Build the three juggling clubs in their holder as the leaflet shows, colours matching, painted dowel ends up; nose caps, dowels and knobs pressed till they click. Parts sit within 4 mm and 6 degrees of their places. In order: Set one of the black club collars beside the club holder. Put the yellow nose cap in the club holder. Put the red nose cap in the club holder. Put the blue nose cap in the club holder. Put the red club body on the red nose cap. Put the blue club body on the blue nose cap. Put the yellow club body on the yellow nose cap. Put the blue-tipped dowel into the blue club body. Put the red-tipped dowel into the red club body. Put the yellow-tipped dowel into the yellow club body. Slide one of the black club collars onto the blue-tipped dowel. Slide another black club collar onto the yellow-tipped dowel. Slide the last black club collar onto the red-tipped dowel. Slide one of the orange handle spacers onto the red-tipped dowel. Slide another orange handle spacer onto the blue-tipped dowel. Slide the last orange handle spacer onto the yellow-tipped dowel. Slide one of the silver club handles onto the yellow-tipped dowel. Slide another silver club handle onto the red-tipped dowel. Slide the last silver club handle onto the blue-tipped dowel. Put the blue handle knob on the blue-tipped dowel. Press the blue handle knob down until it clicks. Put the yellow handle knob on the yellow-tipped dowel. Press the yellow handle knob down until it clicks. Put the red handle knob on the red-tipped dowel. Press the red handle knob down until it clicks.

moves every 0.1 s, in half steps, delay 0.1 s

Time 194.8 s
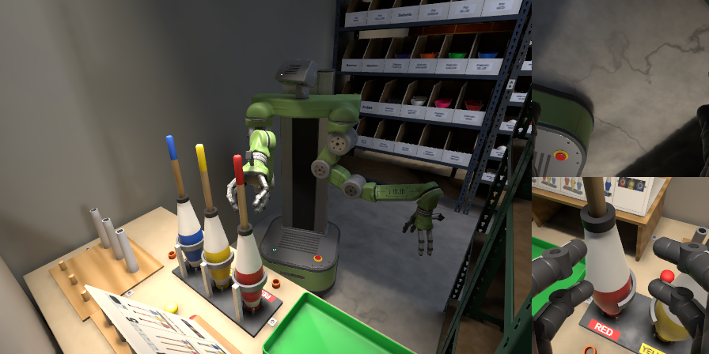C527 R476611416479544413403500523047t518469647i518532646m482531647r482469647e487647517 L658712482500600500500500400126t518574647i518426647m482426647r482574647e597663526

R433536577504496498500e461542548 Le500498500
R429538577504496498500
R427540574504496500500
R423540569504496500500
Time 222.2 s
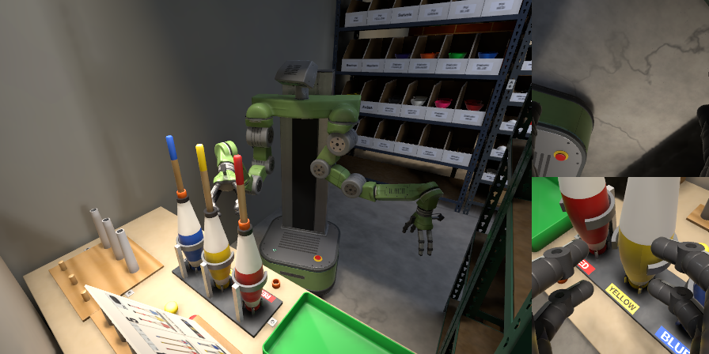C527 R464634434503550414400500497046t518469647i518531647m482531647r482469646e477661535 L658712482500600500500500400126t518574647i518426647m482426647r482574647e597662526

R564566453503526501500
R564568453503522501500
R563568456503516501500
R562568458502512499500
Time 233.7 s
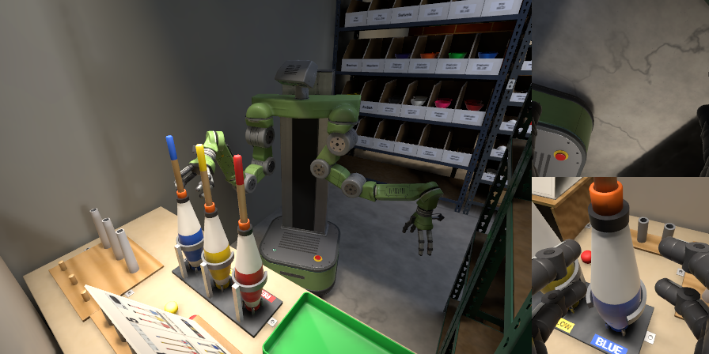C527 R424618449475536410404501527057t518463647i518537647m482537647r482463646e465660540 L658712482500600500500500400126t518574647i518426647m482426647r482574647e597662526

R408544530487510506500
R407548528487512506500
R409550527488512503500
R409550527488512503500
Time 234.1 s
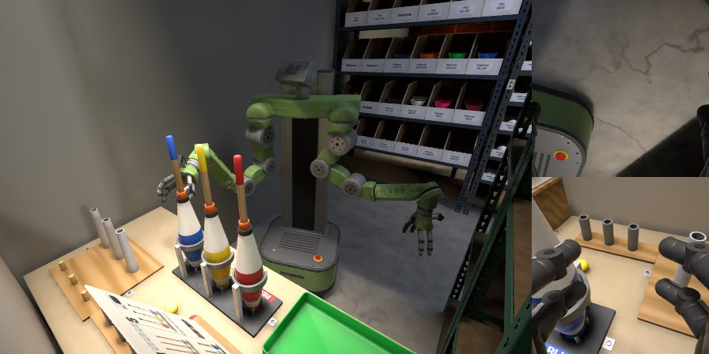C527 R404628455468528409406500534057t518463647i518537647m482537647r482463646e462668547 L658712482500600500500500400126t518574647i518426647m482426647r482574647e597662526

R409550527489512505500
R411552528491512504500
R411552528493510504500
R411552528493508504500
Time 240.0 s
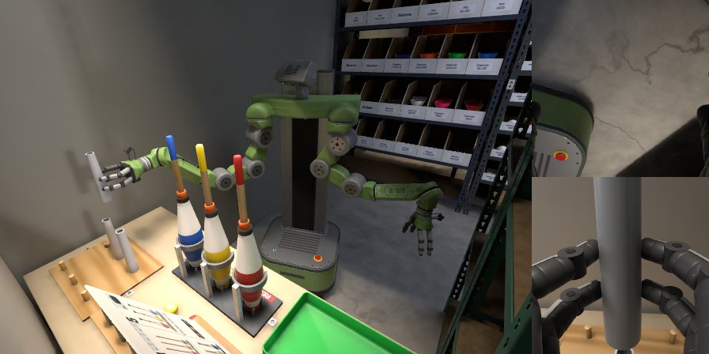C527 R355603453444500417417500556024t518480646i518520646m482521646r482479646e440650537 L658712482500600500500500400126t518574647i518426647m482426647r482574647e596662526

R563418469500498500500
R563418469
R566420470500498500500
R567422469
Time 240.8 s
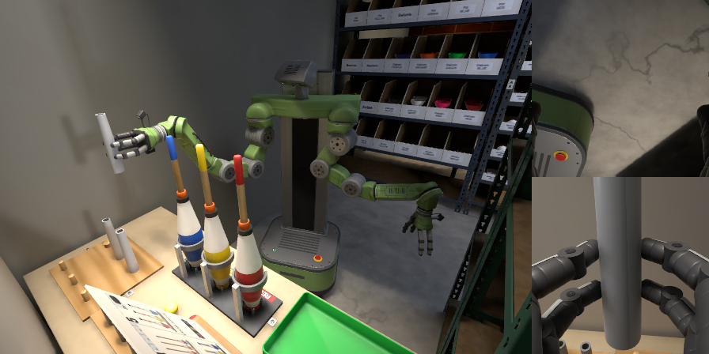C527 R383569438446500416416500554024t518480646i518520646m482521646r482479646e447630523 L658712482500600500500500400126t518574647i518426647m482426647r482574647e596662526

R573430467500498500500
R576434465
R581436465
R583440466
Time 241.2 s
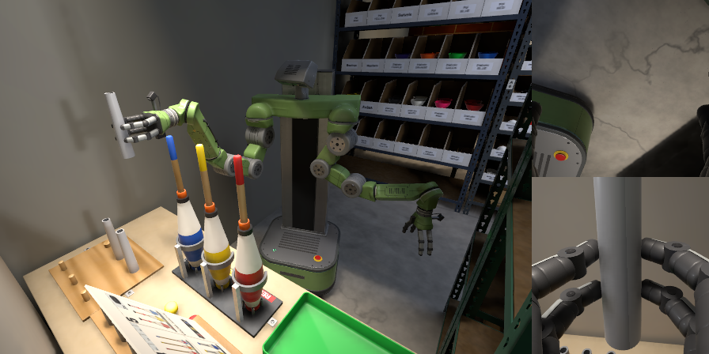C527 R399554430447500415415500553024t518480646i518520646m482521646r482479646e454619515 L658712482500600500500500400126t518574647i518426647m482426647r482574647e596662526

R586448467500502500500
R589454468
R592460466498502501500
R595468467498504501500
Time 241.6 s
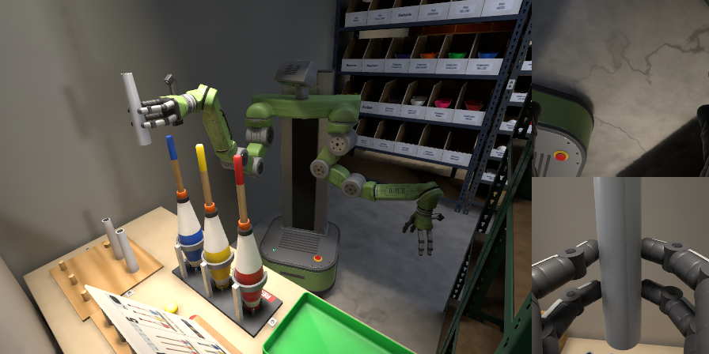C527 R419543422446500416416500554024t518480646i518520646m482521646r482479646e466610508 L658712482500600500500500400126t518574647i518426647m482426647r482574647e596662526

R598476468500504500500
R600482471
R594492474500502500500
R587498477
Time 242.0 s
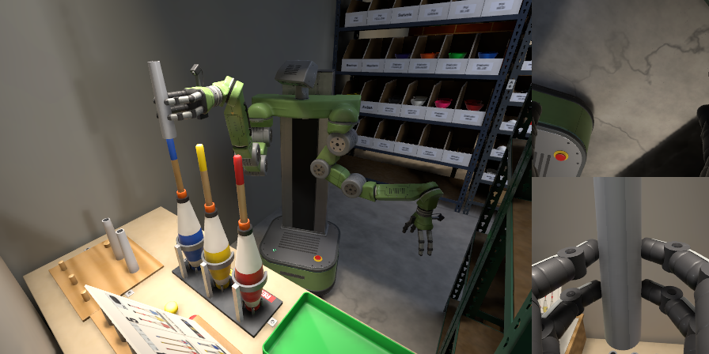C527 R440539415444500417417500556024t518480646i518520646m482521646r482479646e481606503 L658712482500600500500500400126t518574647i518426647m482426647r482574647e596662526

R573504482
R555504489
R527502496
hold
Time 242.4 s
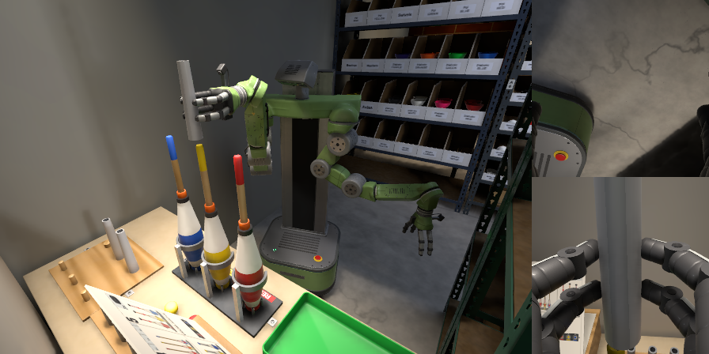C527 R455540411444500417417500556024t518480646i518520646m482521646r482479646e489606501 L658712482500600500500500400126t518574647i518426647m482426647r482574647e596662526

hold
hold
hold
hold
R495500504
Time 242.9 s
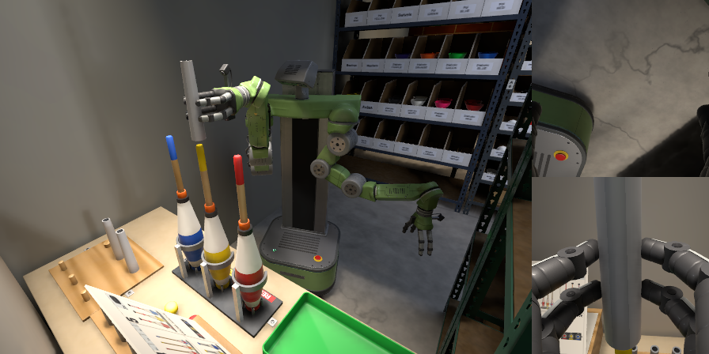C527 R455540411444500417417500556024t518480646i518520646m482521646r482479646e489606501 L658712482500600500500500400126t518574647i518426647m482426647r482574647e596662526

hold
R497498504m500474490r500528487
hold
hold
R498500501
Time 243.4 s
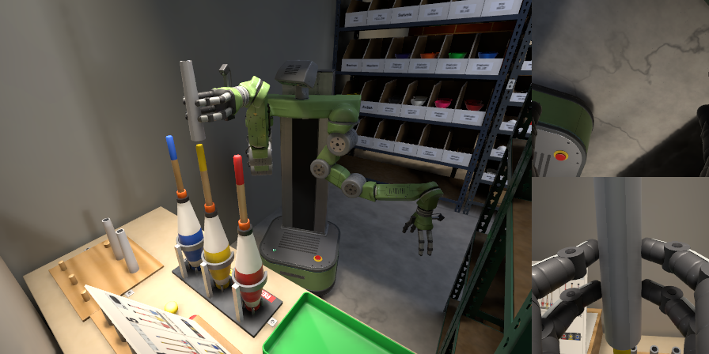C527 R455540411444500417417500556024t518480646i518520646m482522646r482479646e489606501 L658712482500600500500500400126t518574647i518426647m482426647r482574647e596662526

R499504498
R497510499
R498518501497500499500
R499532503
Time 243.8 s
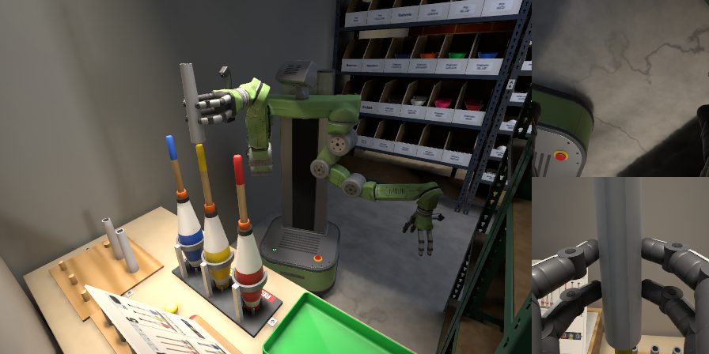C527 R454542410444500417417501556024t518480646i518520646m482522646r482479646e489608501 L658712482500600500500500400126t518574647i518426647m482426647r482574647e596662526

R499548503500500500500
R499568503
R497584504
R496594502
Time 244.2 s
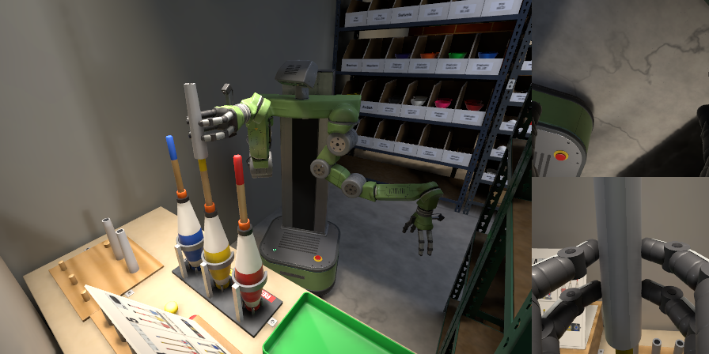C527 R455557410444499417417500556024t518480646i518520646m482522646r482479646e489622504 L658712482500600500500500400126t518574647i518426647m482426647r482574647e596662526

R498596501
R499592503
R499588503
R498574501
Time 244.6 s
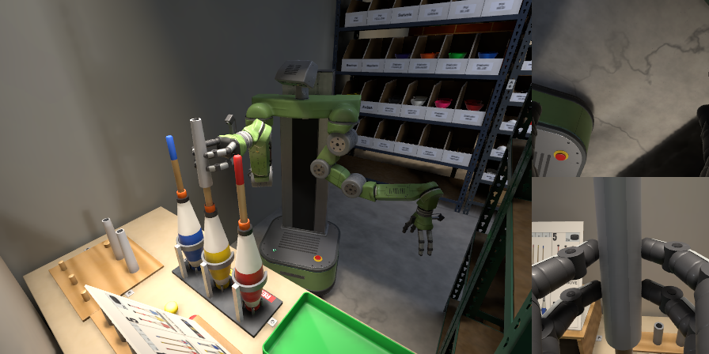C527 R455577410444499417417500556024t518480646i518520646m482522646r482479646e489638510 L658712482500600500500500400126t518574647i518426647m482426647r482574647e596662526

R498562501
R499546503
R499534503
R498526501
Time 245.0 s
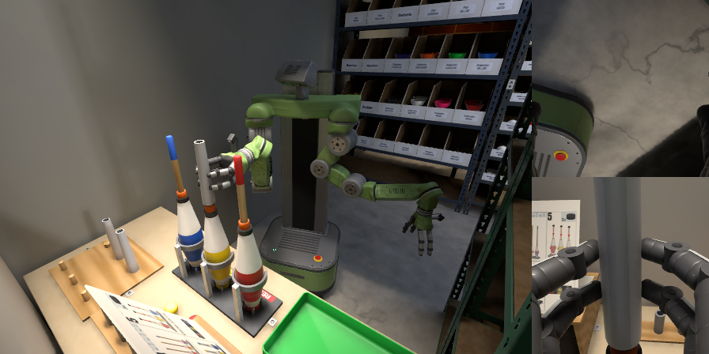C527 R455588410444499417417500556024t518480646i518520646m482522646r482479646e489646514 L658712482500600500500500400126t518574647i518426647m482426647r482574647e596662526

R498522501
R497516504
R499514503
R499510503
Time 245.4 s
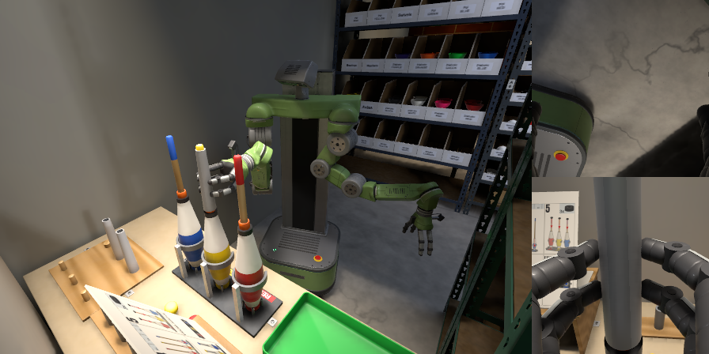C527 R455593410444500417417500556024t518480646i518520646m482522646r482479646e489649515 L658712482500600500500500400126t518574647i518426647m482426647r482574647e596662526

R499506503
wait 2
Rt500515494i500479492m500480493r500522491
Rt500505498i500492498m500493498r500508498
Rt500499500i500501500m500501500r500499500
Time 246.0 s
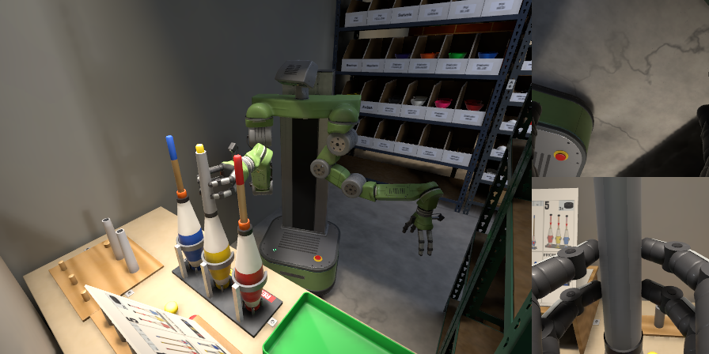C527 R455593410444500417417500556025t518480646i518521646m482522646r482479646e489649515 L658712482500600500500500400126t518574647i518426647m482426647r482574647e596662526

Rt500499500i500501500m500501500r500499500
Rt500499500i500501500m500501500r500499500
Rt500498500i500502500m500502500r500498500
Rt500494500i500506500m500505500r500495500
Rt500493500i500507500m500506500r500493500
Rm500504500r500495500
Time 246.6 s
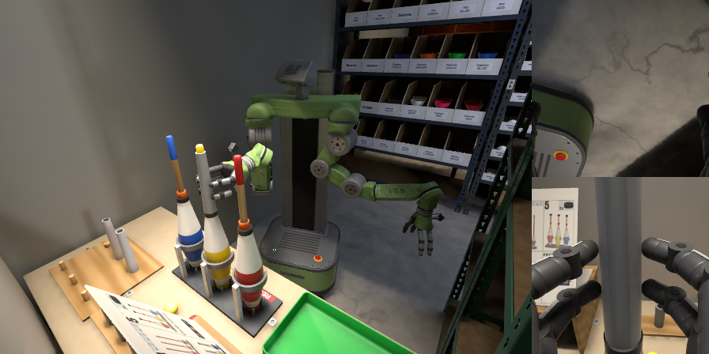C527 R454593410444500417417500556036t518474646i518526646m482527646r482474646e489649515 L658712482500600500500500400126t518574647i518426647m482426647r482574647e596662526

hold
R502498508t500497500i500503500m500503500r500497500
R520498532
R534500561500498500500
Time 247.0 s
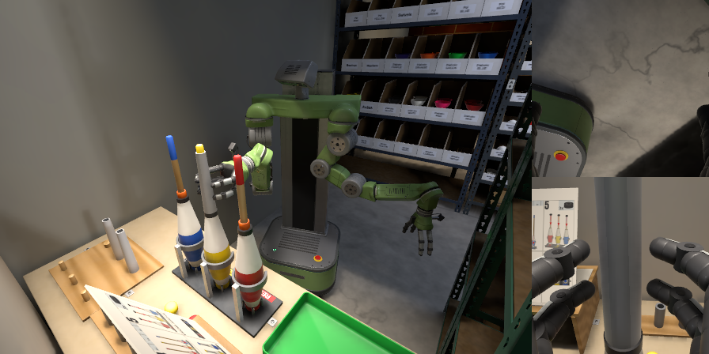C527 R455593412444500417417500556045t518469646i518531646m482530646r482469646e490650517 L658712482500600500500500400126t518574647i518426647m482426647r482574647e596662526

R519508580502492499500
R489516586505484496500t500497500i500504500m500503500r500497500
R449526578506478495500t500495500i500505500m500505500r500495500
R423532569507474496500i500505500
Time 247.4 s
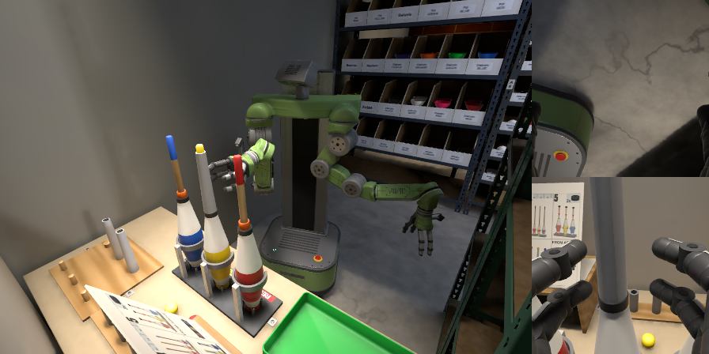C527 R455597430453503412412501547052t518466646i518534646m482534646r482466646e486657530 L658712482499600500500500400126t518574647i518426647m482426647r482574647e597662526

R409532560505472497500
R406532553504474498500
R406534548504478498500
R405538542502480499500
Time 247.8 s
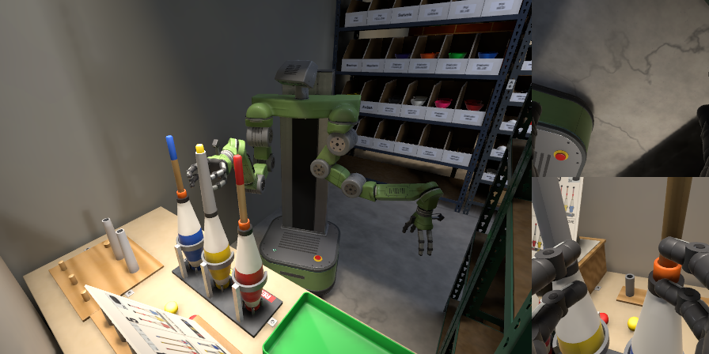C527 R438604440469506405405500531058t518463646i518537646m482536646r482464646e475662543 L658712482499600500500500400126t518574647i518426647m482426647r482574647e597662526

R406542535500484500500
R408550530500486500500
R410554522500490500500
R410558517500494500500
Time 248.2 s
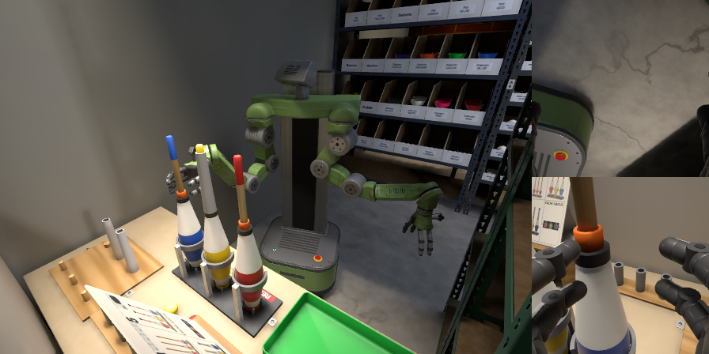C527 R416615447481507402402500519058t518463646i518537646m482537646r482464646e466665548 L658712482500600500500500400126t518574647i518426647m482426647r482574647e597662526

R416564515
R418568515
R419568517500502500500
R420568519500506500500
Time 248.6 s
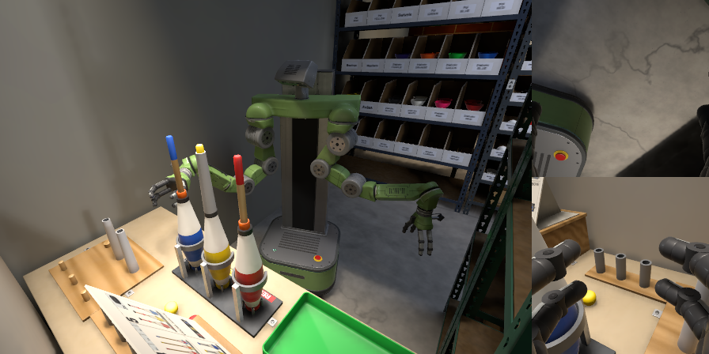C527 R399628450483507402402500517058t518463646i518537646m482537646r482464646e460668550 L658712482500600500500500400126t518574647i518426647m482426647r482574647e597662526

R420570519500510500500
R421570521498510501500
R422568523498510501500
R422568523496512500500
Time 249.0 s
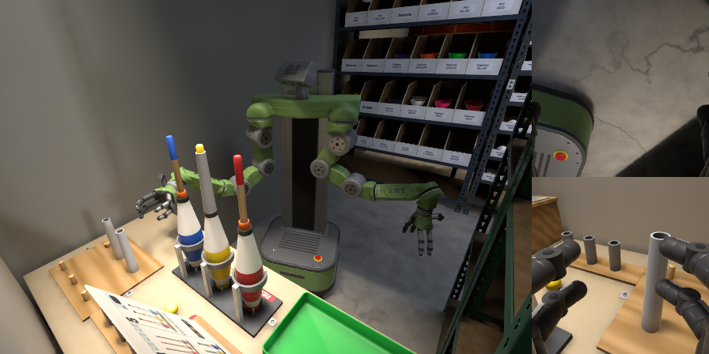C527 R382644454477506403403500523058t518463646i518537646m482537646r482464646e456671551 L658712482500600500500500400126t518574647i518426647m482426647r482574647e597662526

R421568521496510500500
R421570521496510502500
R424566522495508503500
R427564520495508503500
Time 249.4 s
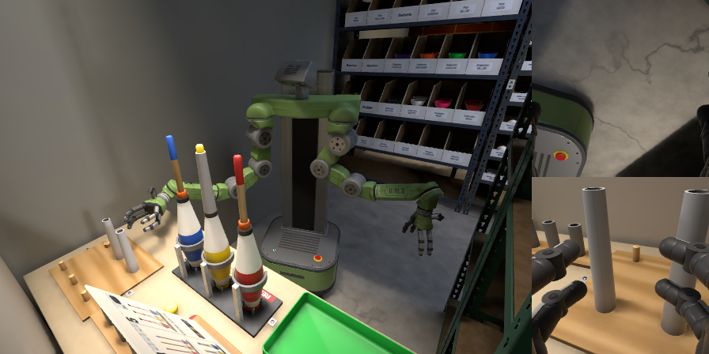C527 R364659458471503404404500529058t518463646i518537646m482537646r482464646e449672551 L658712482500600500500500400126t518574647i518426647m482426647r482574647e597662526

R437554517496506502500
R452542512498504501500
R475522508498504501500
R493506504
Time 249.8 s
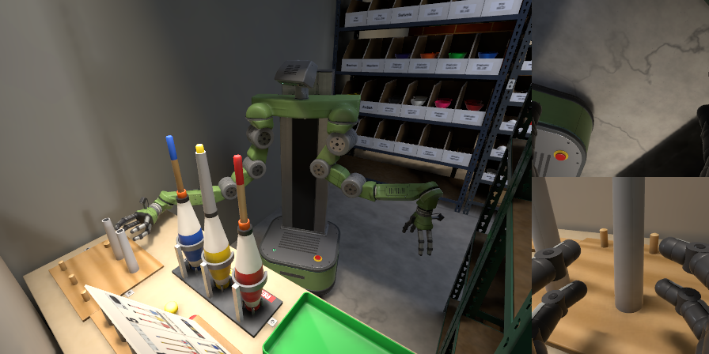C527 R352670461468500405405500532058t518463646i518537646m482537646r482464646e443672551 L658712482500600500500500400126t518574647i518426647m482426647r482574647e597662526

hold
hold
hold
hold
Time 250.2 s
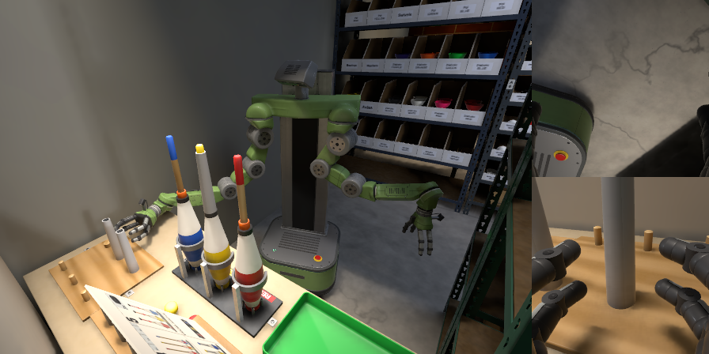C527 R351670462467500406406500533058t518463646i518537646m482537646r482464646e443672551 L658712482500600500500500400126t518574647i518426647m482426647r482574647e597662526

R504498498
hold
hold
hold
R494498483t500501500i500497500m500498500r500503500
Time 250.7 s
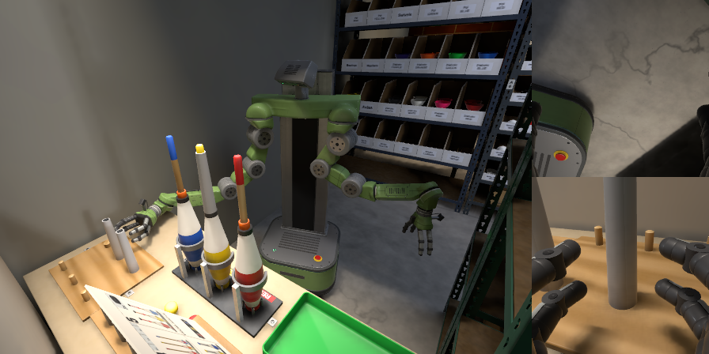C527 R352670461467500406406500533058t518463646i518537646m482537646r482464646e443672550 L658712482500600500500500400126t518574647i518426647m482426647r482574647e597662526

R488498466t500505500i500492499m500492499r500508499
R486496458t500500501i500499500m500500501r500500501
R488498461t500504500i500495500m500495500r500505500
R490496470t500502501i500499501m500499501r500501501
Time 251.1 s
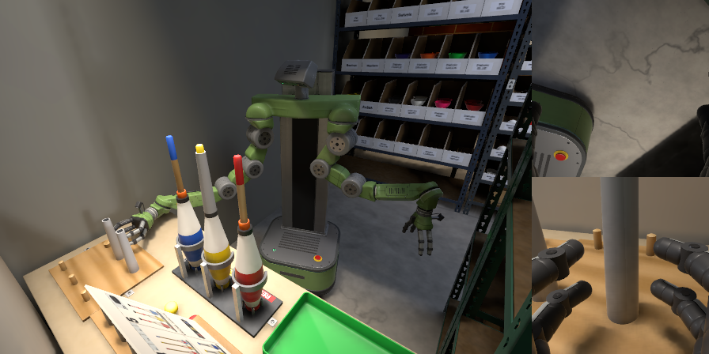C527 R349670454467500406406500533052t518465647i518533646m482533646r482467646e439668546 L658712482500600500500500400126t518574647i518426647m482426647r482574647e597662526

R493496481t500503499i500496499m500496499r500504499
R496498491t500507498i500491498m500490498r500510498
R498498496500498500500t500505500i500496500m500496500r500505500
Rt500509501i500492501m500492501r500508501
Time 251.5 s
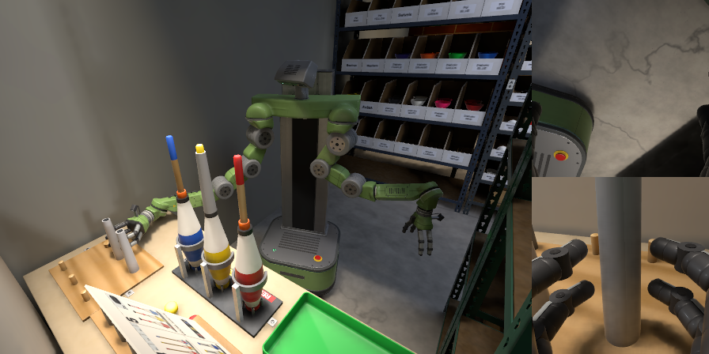C527 R347670450467500406406500533039t518471645i518527645m482527645r482474645e436666544 L658712482500600500500500400126t518574647i518426647m482426647r482574647e597662526

Rt500508501i500498501m500497501r500503501
Rt500505500i500496500m500496500r500504500
Rt500501500i500499500m500498500r500502500
Rt500503498i500494498m500493498r500507498
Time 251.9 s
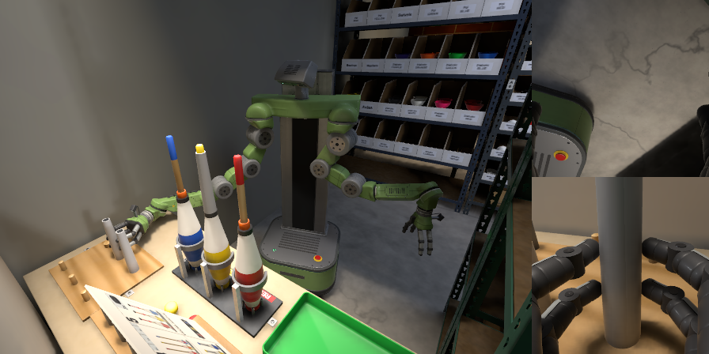C527 R347670450468500405405500532029t518478647i518523646m482524647r482477647e436666544 L658712482500600500500500400126t518574647i518426647m482426647r482574647e597662526

Rt500506498i500491498m500490497r500510497
R503494501t500508498i500488497m500487496r500513496
R503472501500502500500t500514495i500479492m500477491r500522491
R502446499t500522490i500469485m500467484r500533484
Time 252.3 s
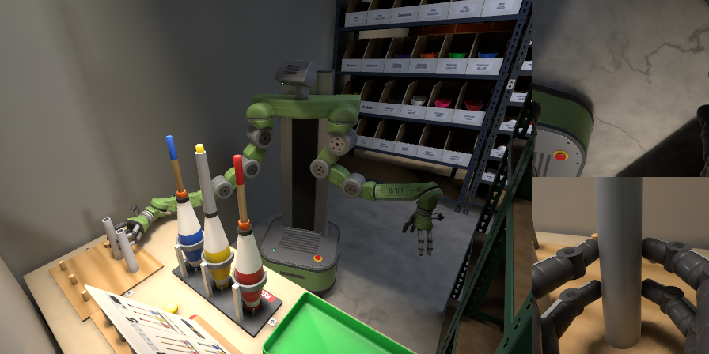C527 R347669450468500405405500532026t518480646i518521646m482522646r482479646e437666544 L658712482500600500500500400126t518574647i518426647m482426647r482574647e597662526

R502420499t500520491i500470486m500469486r500531486
R506402499t500519492i500472488m500470487r500529487
R514396493
R523396484t500518492
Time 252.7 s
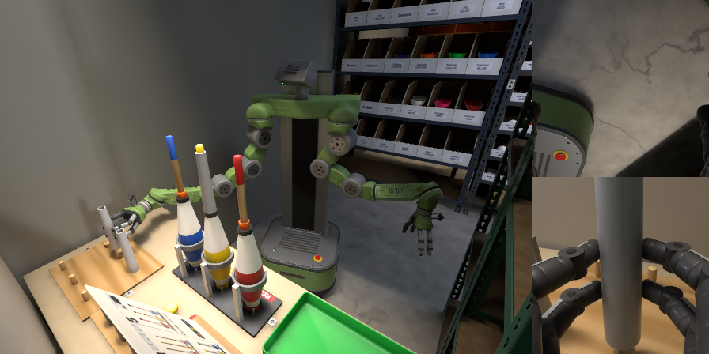C527 R349649449467500406406500533024t518481646i518521646m482522646r482480646e437662543 L658712482500600500500500400126t518574647i518426647m482426647r482574647e596662526

R533398477m500471487
R540402473
R544402472
R546406471
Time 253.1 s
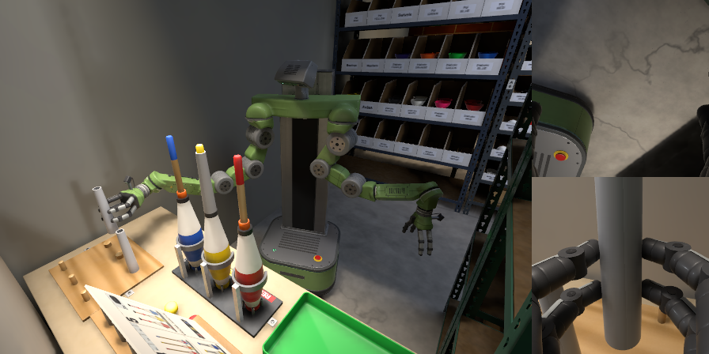C527 R356630444467500406406500533024t518481646i518521646m482522646r482480646e439655540 L658712482500600500500500400126t518574647i518426647m482426647r482574647e596662526

R548406470500498500500
R548408470
R550408471
R550408471
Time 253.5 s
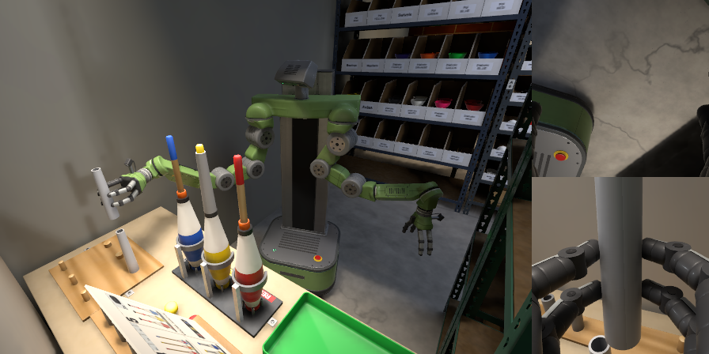C527 R366610437468500405405500532024t518481646i518521646m482522646r482480646e440647534 L658712482500600500500500400126t518574647i518426647m482426647r482574647e596662526

R550408471
R550408471
R553408472
R554410474
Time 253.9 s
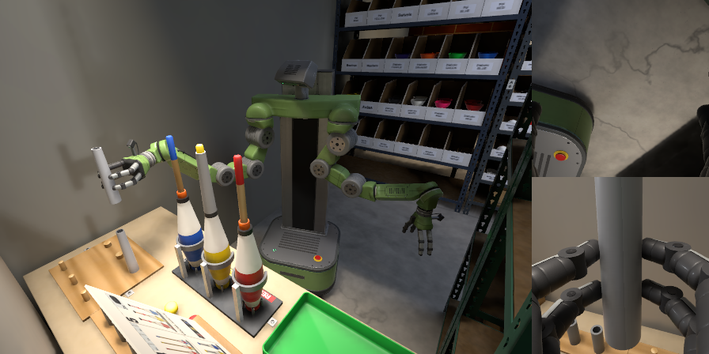C527 R377590430468500405405500532024t518481646i518521646m482522646r482480646e442637528 L658712482500600500500500400126t518574647i518426647m482426647r482574647e596662526

R554410474
R554408474
R557412475500498500500
R561414475
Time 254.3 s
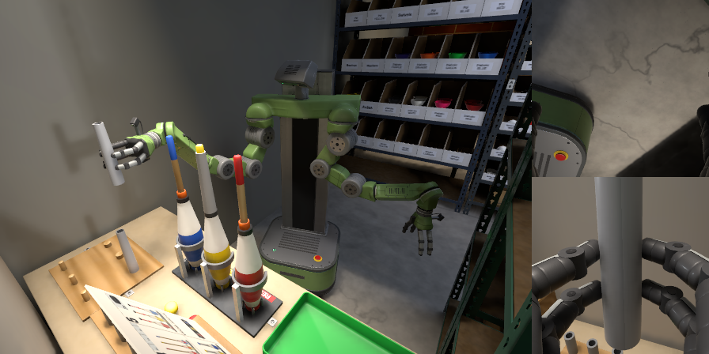C527 R388571424468500405405500532024t518481646i518521646m482522646r482480646e445624522 L658712482500600500500500400126t518574647i518426647m482426647r482574647e596662526

R566418475
R569420473
R575428472e532454464
R583436473
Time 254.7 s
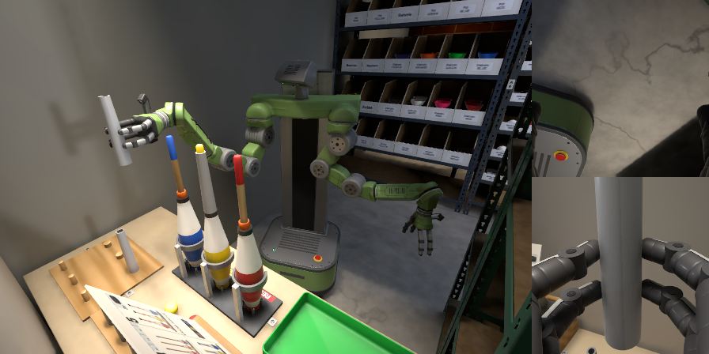C527 R403553417468500405405500532024t518481646i518521646m482522646r482480646e451612515 L658712482500600500500500400126t518574647i518426647m482426647r482574647e596662526

R587448473
R593456472
R597464470
R599472469
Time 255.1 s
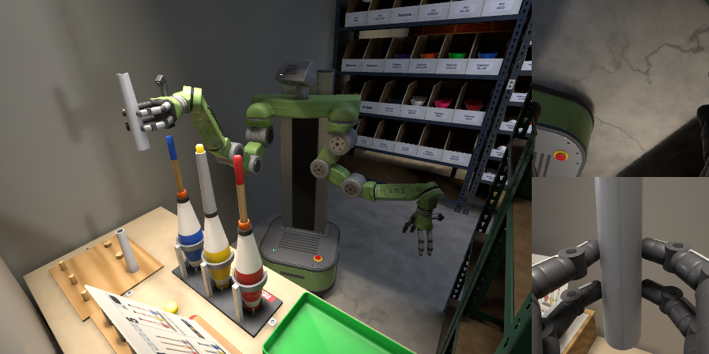C527 R422543410468500405405500532024t518481646i518521646m482522646r482480646e462605509 L658712482500600500500500400126t518574647i518426647m482426647r482574647e596662526

R600480469
R600488469
R600492469500502500500
R600496467
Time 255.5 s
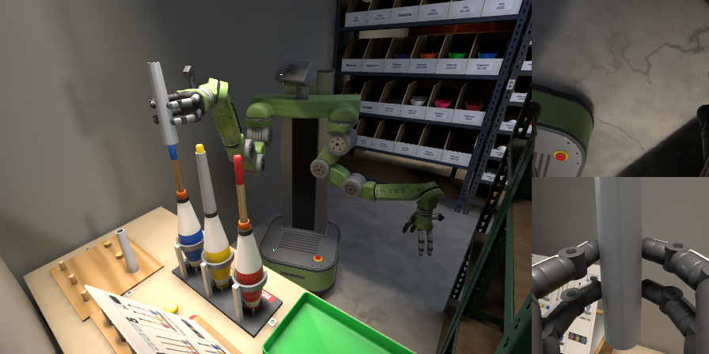C527 R444539403468500405405500532024t518481646i518521646m482522646r482480646e475602504 L658712482500600500500500400126t518574647i518426647m482426647r482574647e596662526

R600496467
R599500465
R595502467
R588502470
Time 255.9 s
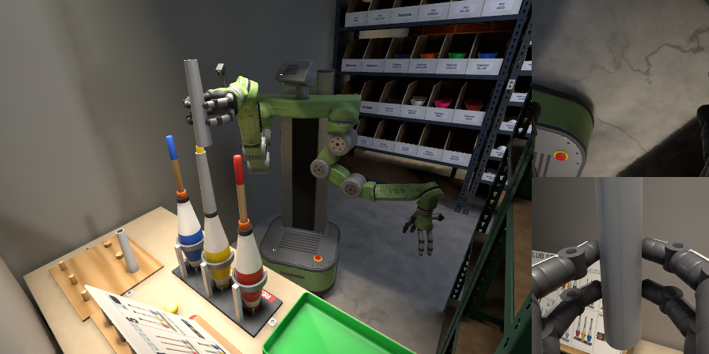C527 R466539395467501405405500533024t518481646i518521646m482522646r482480646e489600500 L658712482500600500500500400126t518574647i518426647m482426647r482574647e596662526

R571502476498502501500
R552502483
R527502491
hold
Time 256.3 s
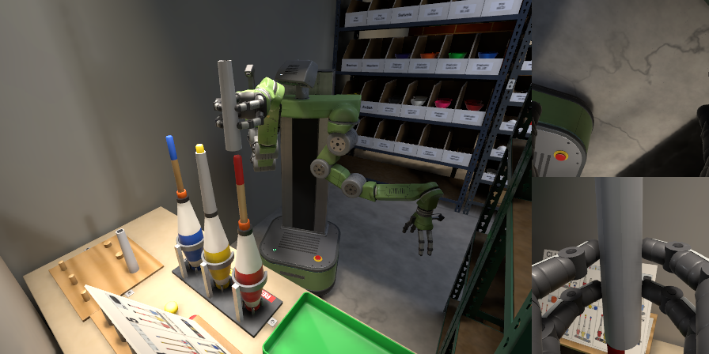C527 R481540389466500406406500534024t518481646i518521646m482522646r482480646e496598499 L658712482500600500500500400126t518574647i518426647m482426647r482574647e596662526

hold
hold
hold
hold
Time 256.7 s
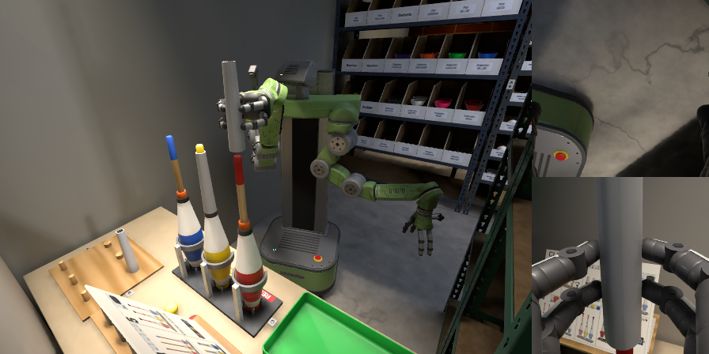C527 R481540389467500406406500533024t518481646i518521646m482522646r482480646e496598499 L658712482500600500500500400126t518574647i518426647m482426647r482574647e596662526

R497498504
R495498504
hold
R498498505
hold
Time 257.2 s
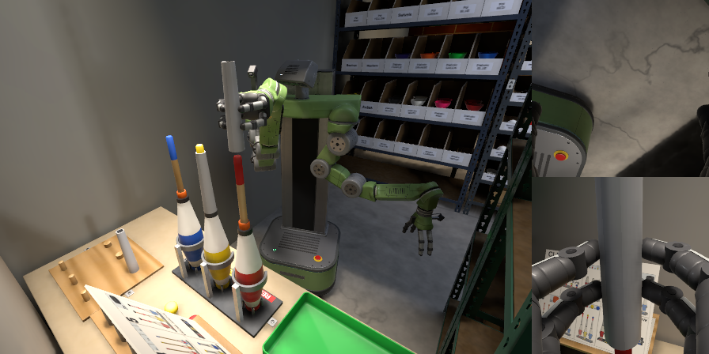C527 R481540390467500406406500533024t518481646i518521646m482522646r482480646e496598499 L658712482500600500500500400126t518574647i518426647m482426647r482574647e596662526

hold
R498500501
R497502499
R496508502
R497518504
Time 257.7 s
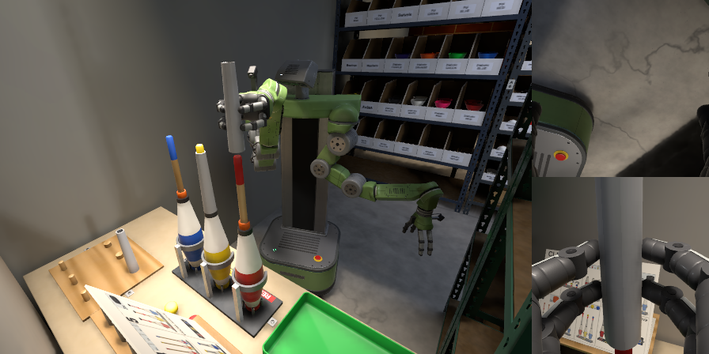C527 R480541389467500406406500533024t518481646i518521646m482522646r482480646e496599499 L658712482500600500500500400126t518574647i518426647m482426647r482574647e596662526

R499532503
R499548503
R498568501
R498584501
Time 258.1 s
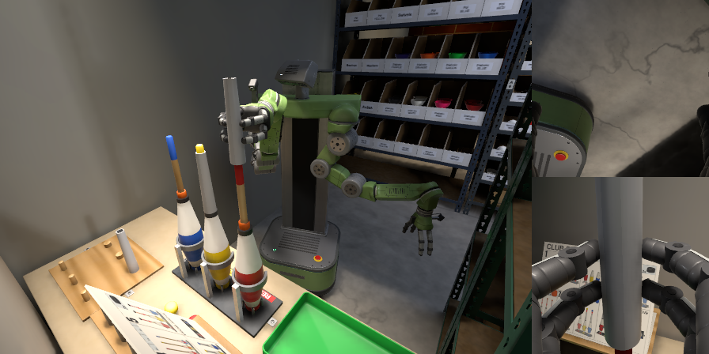C527 R481552389467500406406500533024t518481646i518521646m482522646r482480646e495609500 L658712482500600500500500400126t518574647i518426647m482426647r482574647e596662526

R496594502
R499596503
R499592503
R499586503
